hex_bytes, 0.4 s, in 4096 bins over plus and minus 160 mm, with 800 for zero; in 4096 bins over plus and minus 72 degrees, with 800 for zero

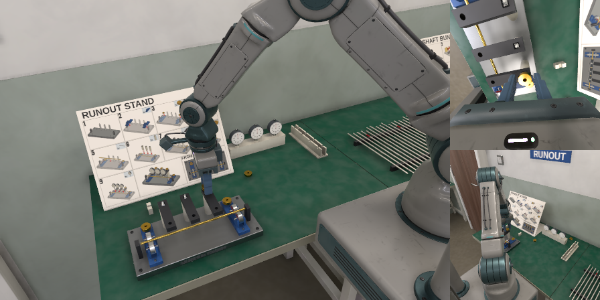R -81 550 677, -1 100 0, -24 -1 97, 34. Base. Camera 668, -3 55 84, 100 6 0

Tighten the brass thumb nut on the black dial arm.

80E7E67E08088035B1B15800800800
